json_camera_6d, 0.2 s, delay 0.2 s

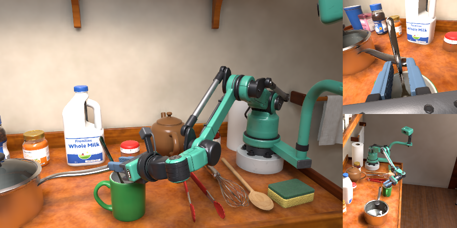R -118 111 642, -72 6 69, 66 -26 71, 20. Camera 395, 0 -96 -26
{"arm": {"position": [-0.118, 0.111, 0.642], "rotation": [-0.223, -0.964, -0.143, 0.656, -0.257, 0.710], "gripper": 0.020}}

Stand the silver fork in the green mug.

{"arm": {"position": [-0.115, 0.111, 0.640], "rotation": [-0.223, -0.964, -0.144, 0.656, -0.258, 0.710], "gripper": 0.046}}
